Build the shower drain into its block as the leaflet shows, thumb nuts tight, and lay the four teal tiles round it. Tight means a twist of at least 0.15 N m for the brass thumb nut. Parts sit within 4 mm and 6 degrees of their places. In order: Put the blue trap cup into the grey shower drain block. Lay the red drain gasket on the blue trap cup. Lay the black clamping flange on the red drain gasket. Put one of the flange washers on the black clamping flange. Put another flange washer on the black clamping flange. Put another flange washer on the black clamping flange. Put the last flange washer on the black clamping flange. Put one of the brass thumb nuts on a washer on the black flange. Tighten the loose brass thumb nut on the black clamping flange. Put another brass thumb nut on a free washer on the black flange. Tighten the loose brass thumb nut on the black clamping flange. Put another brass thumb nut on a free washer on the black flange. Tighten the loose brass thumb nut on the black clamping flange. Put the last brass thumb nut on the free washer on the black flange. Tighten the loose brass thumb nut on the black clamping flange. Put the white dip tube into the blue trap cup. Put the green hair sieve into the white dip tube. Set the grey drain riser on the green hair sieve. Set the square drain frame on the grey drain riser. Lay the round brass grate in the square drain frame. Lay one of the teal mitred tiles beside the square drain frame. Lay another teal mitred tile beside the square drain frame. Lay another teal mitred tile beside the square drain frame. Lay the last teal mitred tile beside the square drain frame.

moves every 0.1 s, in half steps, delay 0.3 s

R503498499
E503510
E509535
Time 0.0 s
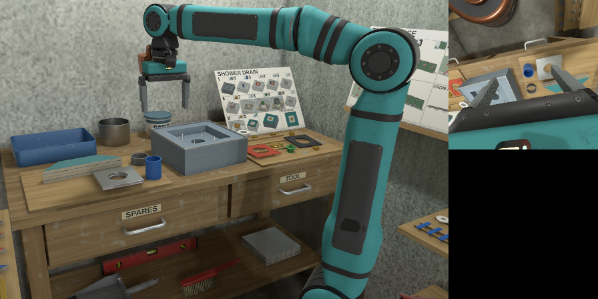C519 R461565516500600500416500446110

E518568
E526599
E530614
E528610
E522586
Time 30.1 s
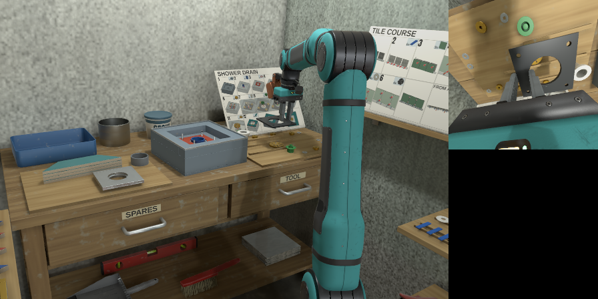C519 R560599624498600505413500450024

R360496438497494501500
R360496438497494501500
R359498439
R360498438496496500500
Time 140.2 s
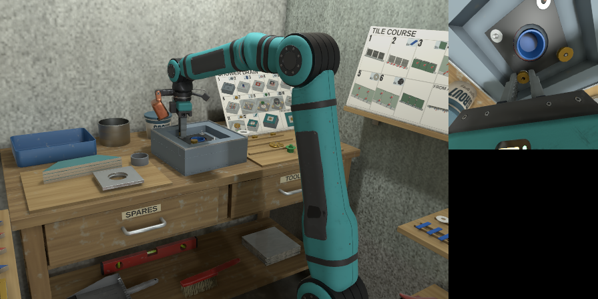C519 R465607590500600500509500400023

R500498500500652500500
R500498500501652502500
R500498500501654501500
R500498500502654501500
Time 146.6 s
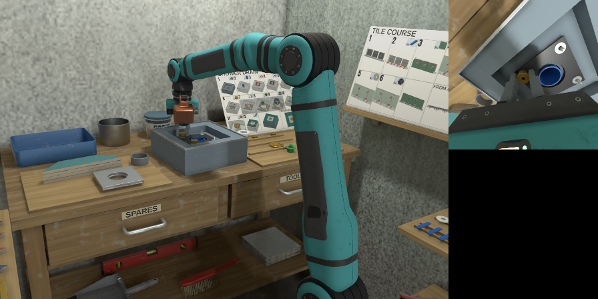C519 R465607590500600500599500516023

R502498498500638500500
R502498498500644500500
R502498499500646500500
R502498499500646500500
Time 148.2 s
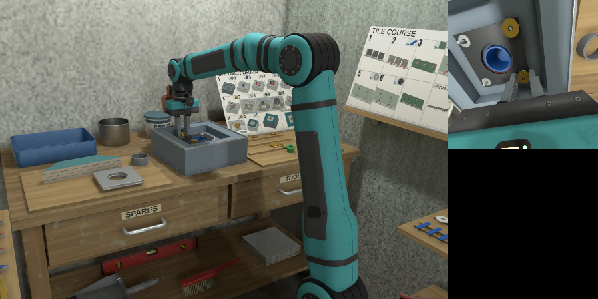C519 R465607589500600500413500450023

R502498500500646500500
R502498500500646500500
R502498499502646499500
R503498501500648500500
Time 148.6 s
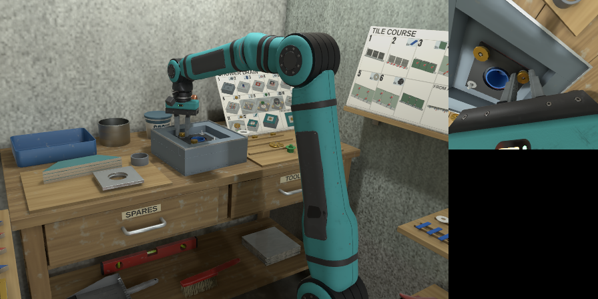C519 R465607589500600500406500535023

R501498501500648500500
R502498501500648500500
R502498501500646500500
R502498500500646500500
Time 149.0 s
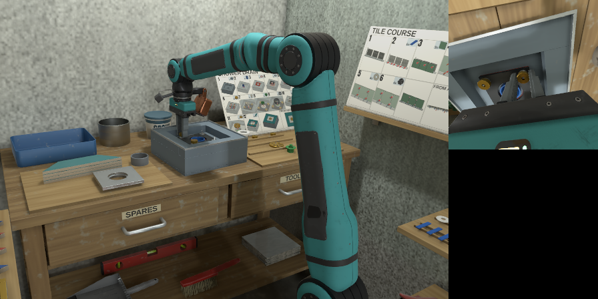C519 R465607589500600500459500591023

R502498500500638500500
R502496500500602500500
R502496499500560500500
R502496499500526500500
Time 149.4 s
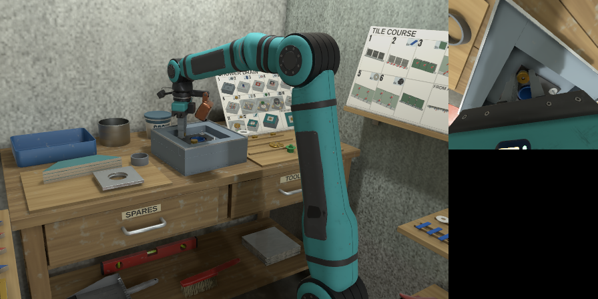C519 R465607590500600500526500597023

hold
hold
hold
R502496499500500500514
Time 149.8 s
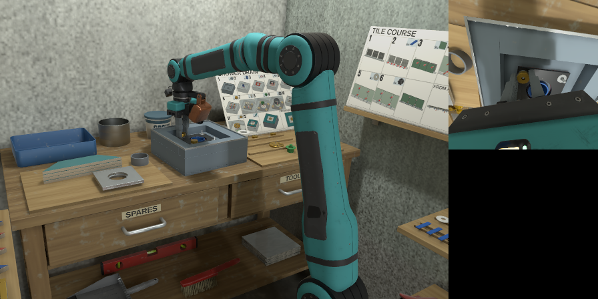C519 R465607590500600500557500582023

R502496499500500500507
hold
R502498499
R502498499500492500500
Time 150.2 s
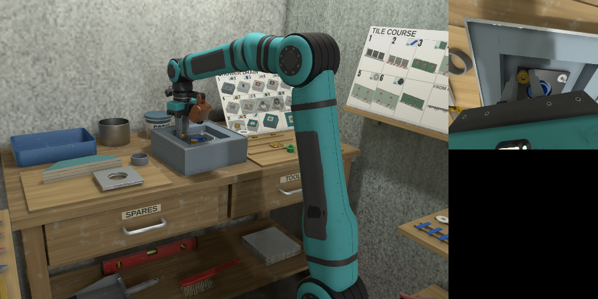C519 R465607590500600500558500582036

R502498499500456500500
R502498499500414500500
R502498499500380500500
R502498499500362500500
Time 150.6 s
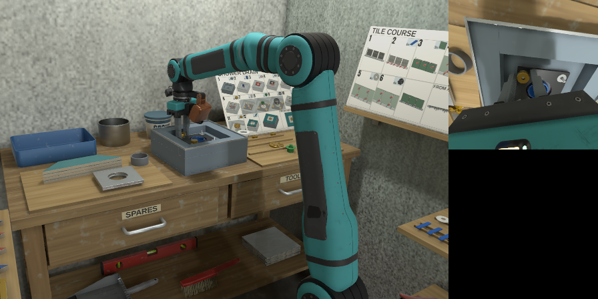C519 R465607590500600500554500584030

R502498499500356500500
R502498498500354500500
R502498498500354500500
R501498498502354501500
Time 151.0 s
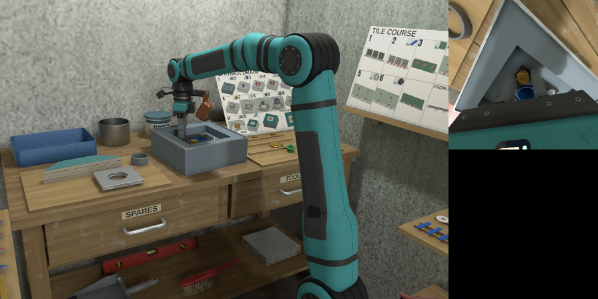C519 R465607590500600500499500600030

R501498498502354501500
R501496498502354501500
R502496499500354500500
R502496499500354500500
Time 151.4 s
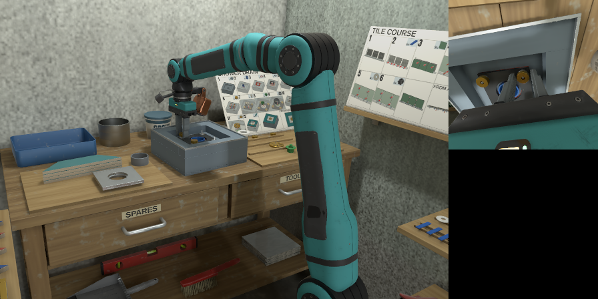C519 R465607590500600500422500563030

R502498499500354500500
R502498498500354500500
R502498498500354500500
R501498498500354500500
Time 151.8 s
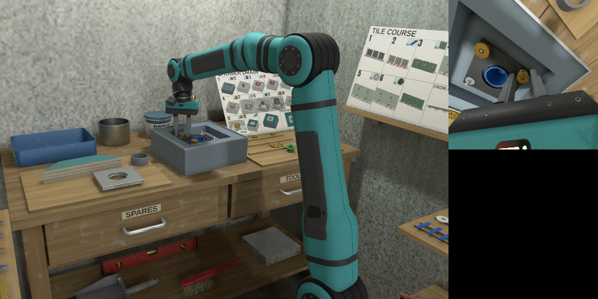C519 R465607590500600500400500499030

R501498498500352500500
R501498498500352500500
R502496499500354500500
R502496499500354500500
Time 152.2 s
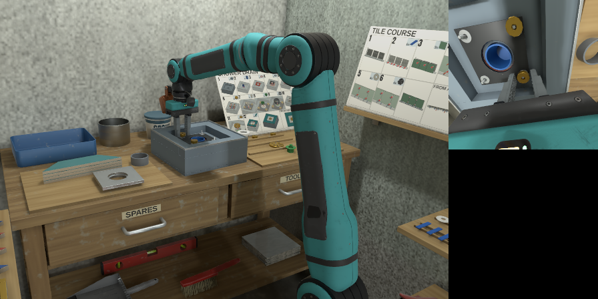C519 R465607590500600500437500422030

R502496499500354500500
R502498500498354500500
R502498500498354500500
R502498501500354500500
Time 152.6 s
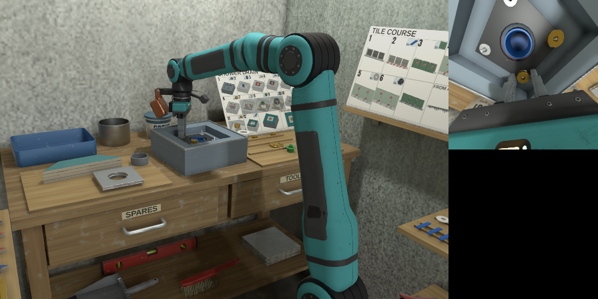C519 R465607589500600501510501401030

R501498498500354500500
R501498498500354500500
R502496499500352500500
R502498499500360500500
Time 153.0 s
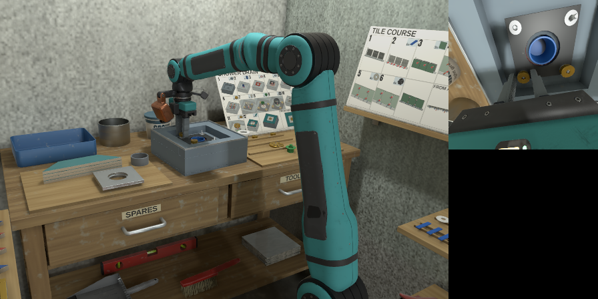C519 R465607590500600500571500430030

R502496499500396500500
hold
hold
R500498498500492500482
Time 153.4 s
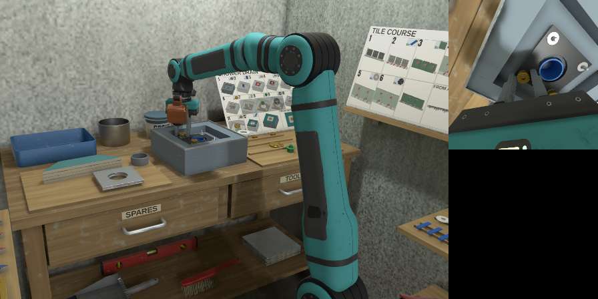C519 R465607590500600500600500506030

hold
hold
hold
R502498498500508500500
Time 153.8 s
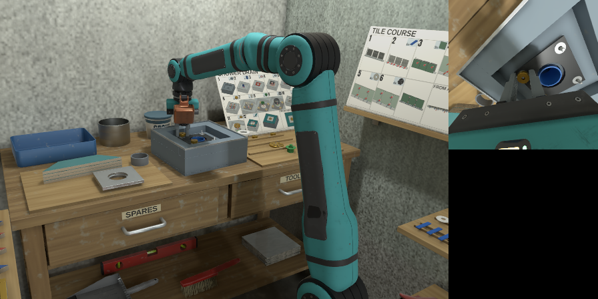C519 R465607590500600500599500517023

R502498498500544500500
R502498498500586500500
R502498498500620500500
R502498498500638500500
R502498498500644500500
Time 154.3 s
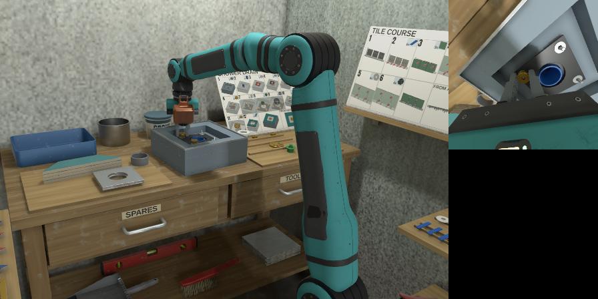C519 R465607590500600500600500507023

R501498497500646500500
R502498499500646500500
R501498499500646500500
R501498498500646500500
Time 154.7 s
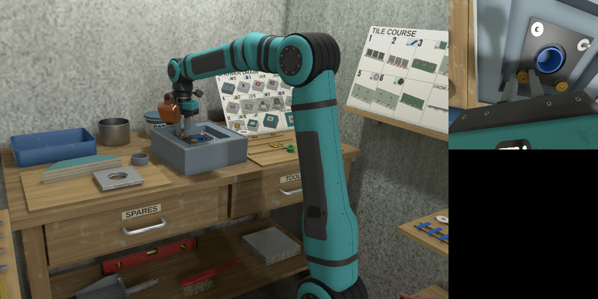C519 R465607590500600500585500447023

R500498500500646500500
R500498500500646502500
R500498500500646502500
R500498500500648502500
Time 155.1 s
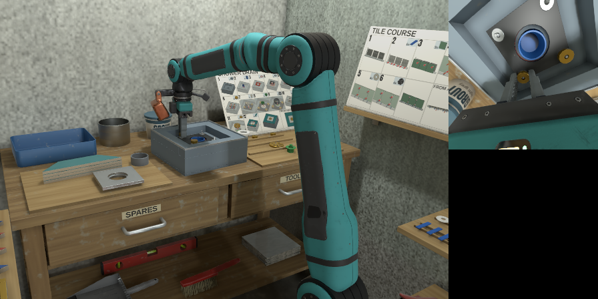C519 R465607590500600500523500403023

R500498500501648502500
R500498500501648502500
R500498500501646501500
R500498500502646501500
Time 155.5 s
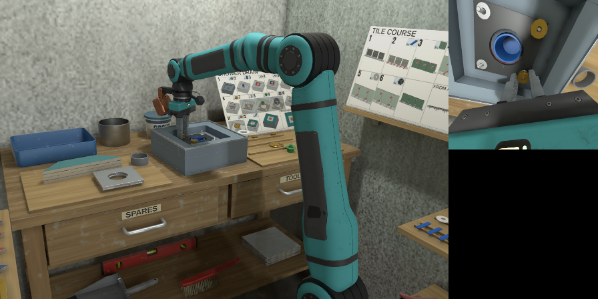C519 R465607589500600500439500420023

R500498500500646500500
R500498500500646500500
R502498500500646500500
R502498500500646500500
